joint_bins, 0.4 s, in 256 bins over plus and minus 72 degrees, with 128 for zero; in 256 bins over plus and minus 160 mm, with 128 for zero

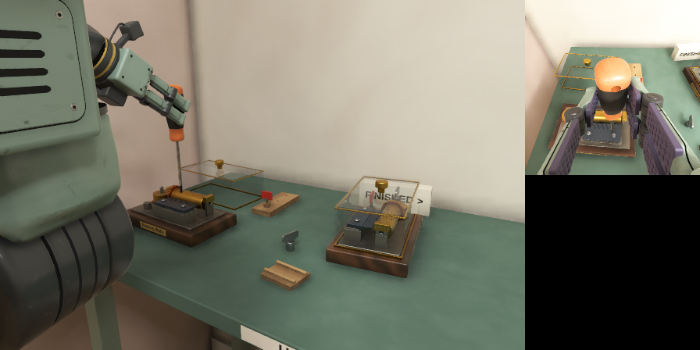R joints -96 73 40 136 95 87 -25, 608 200 1070, 84 -4 -54, -7 -100 -2, 32. Torso joints 593. Base. Camera 80 -282 1143, 84 47 -28, 48 -88 -3

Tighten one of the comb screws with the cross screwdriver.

127 126 129 129 129 128 127 0 128 128 128 128
